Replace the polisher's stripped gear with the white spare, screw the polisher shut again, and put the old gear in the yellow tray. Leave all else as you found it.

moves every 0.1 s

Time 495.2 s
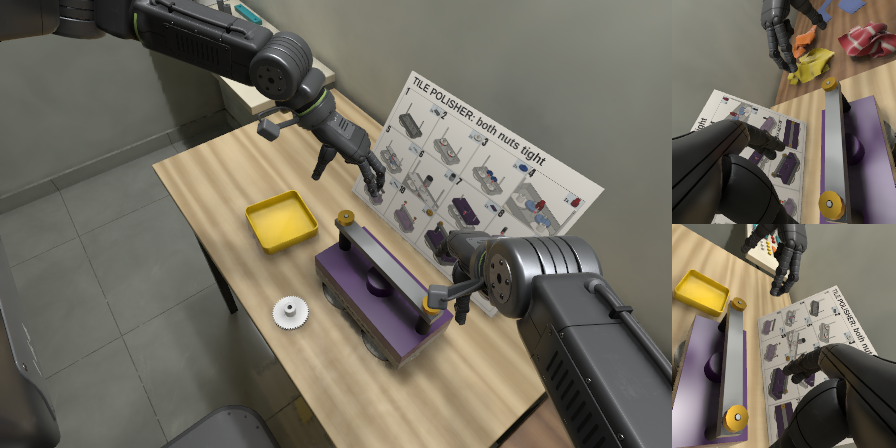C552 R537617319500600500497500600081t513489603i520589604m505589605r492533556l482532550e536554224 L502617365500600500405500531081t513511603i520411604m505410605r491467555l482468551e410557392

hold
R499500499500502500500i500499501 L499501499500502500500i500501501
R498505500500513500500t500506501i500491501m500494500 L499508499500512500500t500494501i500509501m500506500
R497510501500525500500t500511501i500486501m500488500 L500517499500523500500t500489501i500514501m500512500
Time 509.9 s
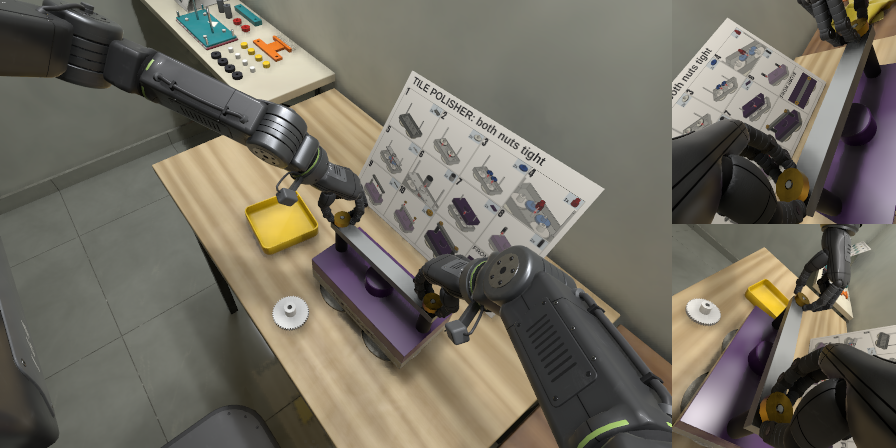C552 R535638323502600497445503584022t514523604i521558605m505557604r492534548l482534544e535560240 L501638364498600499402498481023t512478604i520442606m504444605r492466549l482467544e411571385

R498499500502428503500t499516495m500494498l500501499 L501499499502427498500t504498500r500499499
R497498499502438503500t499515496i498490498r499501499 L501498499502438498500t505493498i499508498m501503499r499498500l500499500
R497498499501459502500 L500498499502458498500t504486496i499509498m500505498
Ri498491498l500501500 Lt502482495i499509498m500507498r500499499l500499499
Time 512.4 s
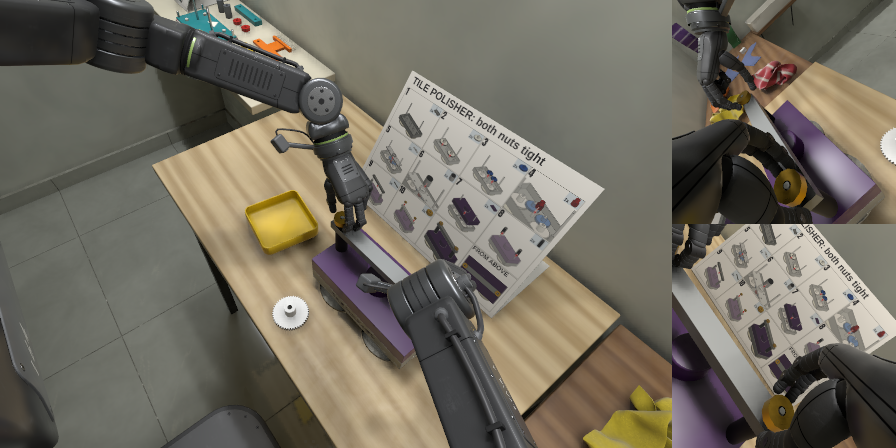C552 R534638323502600501563498577035t513515605i520563605m505563605r492534551l482533546e526576231 L501638364495600500451498587036t513485605i520436606m505436605r492465555l482467549e426565384

R501498499503553499500m501501501r500500502l500500501 L500497497495551498500r500501501l500500501
R499499498501531499500l500500501 L499497498497530499500
R498499498500514499500r500500502l500500501
Ri500501500l500500501
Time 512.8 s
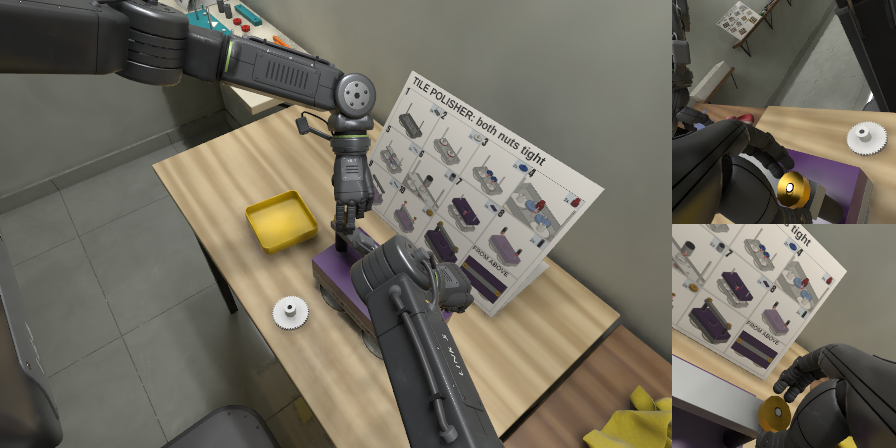C552 R535638323503600503591496542036t513515605i520563605m505564606r492534553l482533547e521582237 L502638364497600497493503600036t513485605i520436606m505436605r492466556l482467550e437566378

Rr500500502l500500501 L498499498
R499500499l500500501
Rl500500501
Rr500500501l500500501
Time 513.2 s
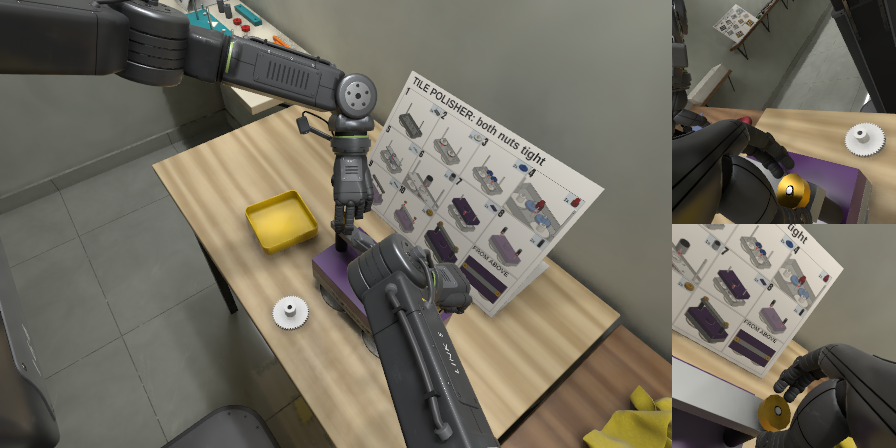C552 R535637323504600502592496540036t513515605i520564605m505564606r492534555l482533549e521582237 L501638364497600497495503600036t513485605i520436606m505436605r492466556l482467550e437566378

R500500499l501500501 L499500500
R500500499
hold
Rl500500501
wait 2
R500500500499500502500t500506500i500495500m500494500 L499500500502501498500t500495500i500506500m500505500e500496502
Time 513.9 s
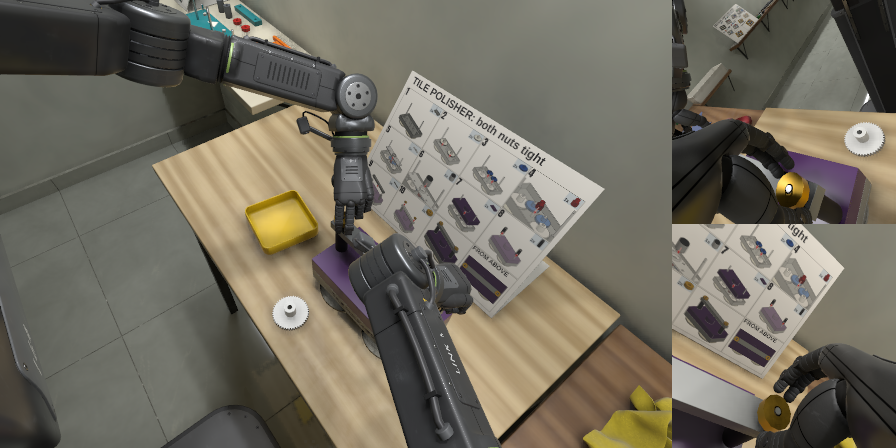C552 R535638323504600502591496540036t513515605i520564605m505564606r492534556l482533550e521582237 L501638364497600497494503600036t513485605i520436606m505436605r492466556l482467550e437566378

R500501500497501503500 L498500500503501496500
R500501500497500503500i500495500m500494500 L498500500t500495500i500506500m500505500
R500500500498496502500t500506499m500497499 L498500500502496498500t500499500i500502500m500501500
R500499500499477501500t502520494i499491498m499491496r500500498l500500498 L499500500501478499500t502479494i499511497m500510497r500500499l500500499
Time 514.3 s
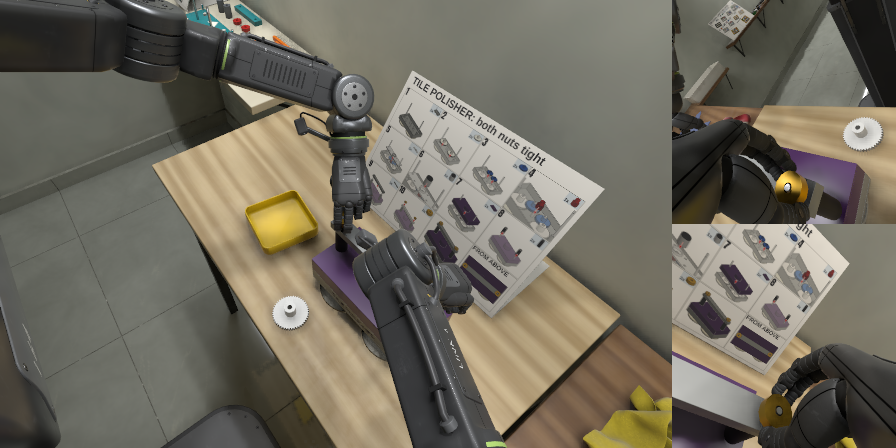C552 R535638323501600500591500541026t512520605i520559605m505558606r492534556l482533550e521582238 L501638364500600500495500600027t513481605i520442606m505441605r492466556l482467550e436565380

R500500500500456501500t502523492i498490497m499490495l501500498e518478479 L499500500501458500500t505462482i497521492m499518491r500500497l500500498
R499499500500440501500r500500497 L499499500500442500500t505462481i497522492m499519491l501500498
R499499499500432501500t502523492i499490497l501500498 L499499500500434499500m500520491l501499498e453492521
R499499499501433501500t502526490i499488496m500489496r500500498 L500499500500435499500t503468485i498520493m501517493r500500498l501499498
